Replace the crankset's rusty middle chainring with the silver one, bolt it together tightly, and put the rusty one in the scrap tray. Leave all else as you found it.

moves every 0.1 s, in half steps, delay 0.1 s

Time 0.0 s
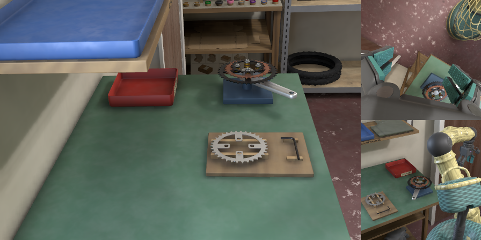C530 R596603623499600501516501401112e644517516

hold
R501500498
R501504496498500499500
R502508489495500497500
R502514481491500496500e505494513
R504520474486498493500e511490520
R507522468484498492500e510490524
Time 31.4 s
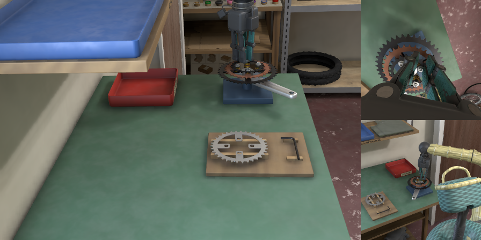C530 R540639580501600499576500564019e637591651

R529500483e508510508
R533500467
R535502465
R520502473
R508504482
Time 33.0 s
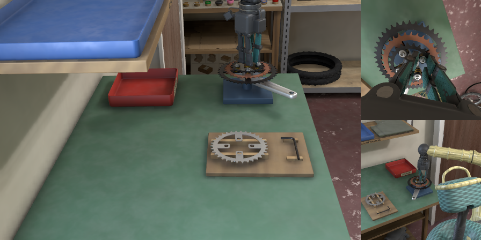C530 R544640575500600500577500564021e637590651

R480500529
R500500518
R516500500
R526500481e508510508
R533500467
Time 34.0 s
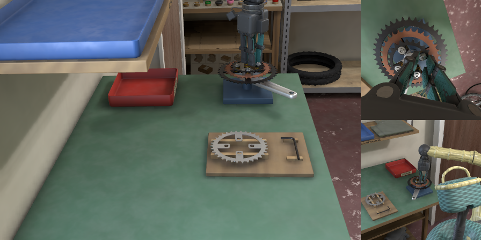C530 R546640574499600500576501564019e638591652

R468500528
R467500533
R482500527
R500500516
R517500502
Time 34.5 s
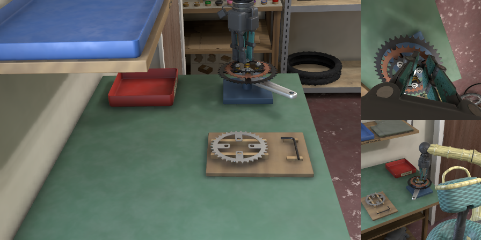C530 R540640580500600499576500565019e637591652

R527500483
R533500467e505504505
R535500465e500504502
R523500474
R510500481
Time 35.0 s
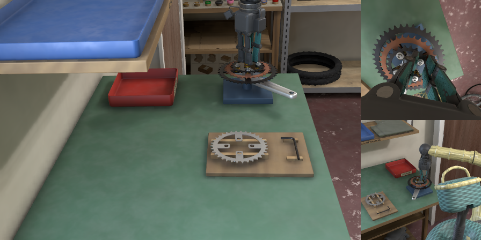C530 R545640576499600500576501564020e639592653

R502500489
hold
hold
R497500495500502500500
R490500494
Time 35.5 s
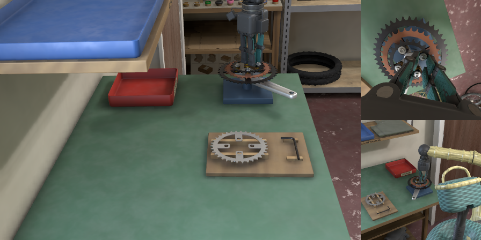C530 R546640574500600500576500564019e638591652

R482500509
R473500523
R467500533
R469502532
R484502529
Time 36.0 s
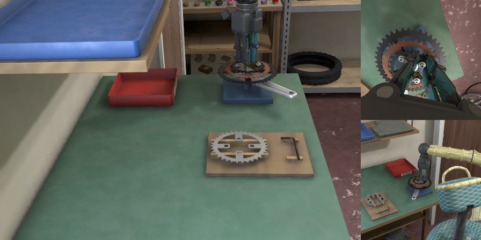C530 R542640577501600500577500564021e637591651

R506502515
R521500495
R529500476
R533500465
R531500466e498506500
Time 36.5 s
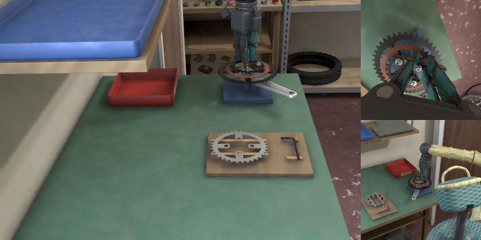C530 R543640579499600499577501564020e639592653

R512500472e493500496
R494502483
R480500503
R473500523
R469500532
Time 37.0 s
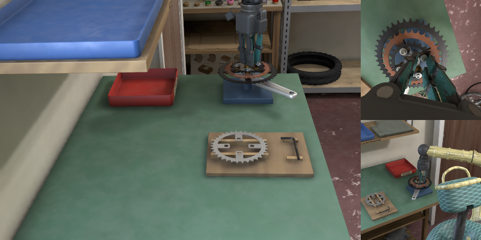C530 R545640574500600500577500564020e637591652

R471500532
R472498536
R475496533
R469496510
R463498484
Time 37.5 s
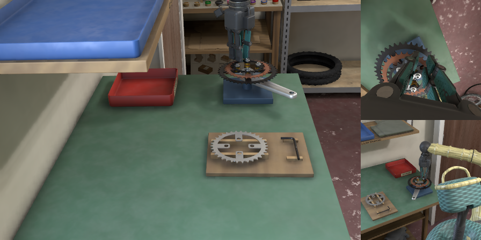C530 R537640583500600499577500564019e637591652

R460498464e462486470
R466498463
R480498476
hold
hold
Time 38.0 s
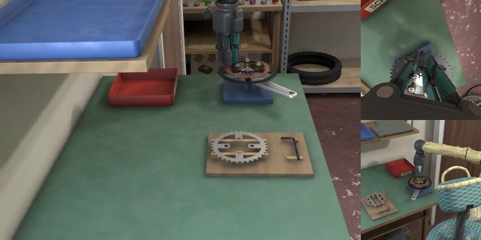C530 R528639577500600500577500564019e629588645

hold
R513502485
R522504474
R520502483
R516500496
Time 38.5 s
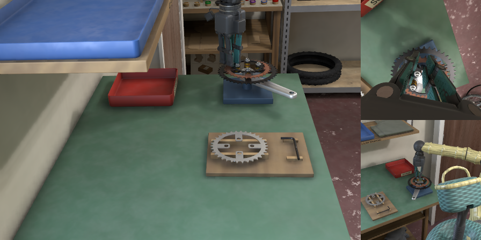C530 R531640575500600500577501564019e629587645

R518500489
R527500475
R533500465
R529502466
R512504472
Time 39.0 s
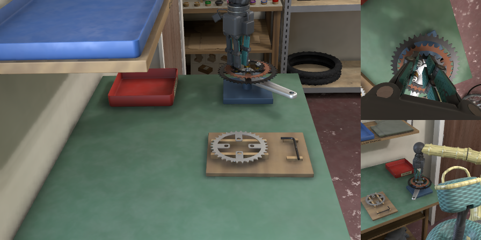C530 R536639570499600499577501564019e631587646

R491504482
R478502501
R473500523e494508499
R467504533e497512503
R472504536e499510504
